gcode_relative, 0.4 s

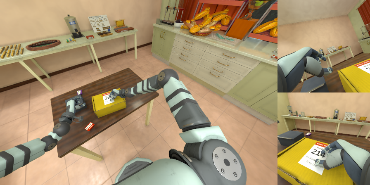R 629 -15 104, 4 72 -70, 100 0 6, 13, tips 14 21 104, 13 58 105, 6 37 62, -8 33 55. L 620 165 173, 61 -55 -57, -74 -15 -66, 17, tips 13 -19 105, 13 -60 105, 5 -36 62, -8 -34 55. Base. Head -24 49. Camera 124 -32 685, 60 -27 -75, -41 -91 0

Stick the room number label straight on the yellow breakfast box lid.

T1 G91 G1 X0.1 Y-0.1 Z-3.1 A0.0 B0.0 C0.0 S14.3
T1 M100 (thumb) -1.3 -0.5 0.5
T2 G91 G1 X5.7 Y8.6 Z2.7 A-0.7 B1.1 C-0.1 S17.3
